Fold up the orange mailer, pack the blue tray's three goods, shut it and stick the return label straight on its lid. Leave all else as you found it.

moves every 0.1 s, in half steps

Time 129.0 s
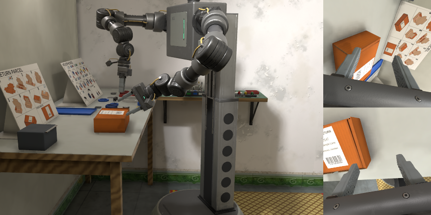C514 R449588697491599487500514599070e424493748 L459591618415549521450413500060e548530553

hold
R503502499
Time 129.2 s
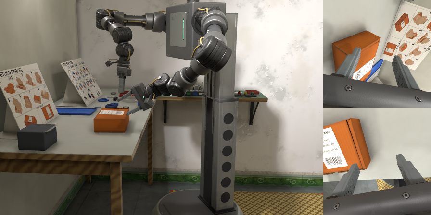C514 R448588697491599486500514599070e424493748 L458591619415549521450413500060e548530553

done
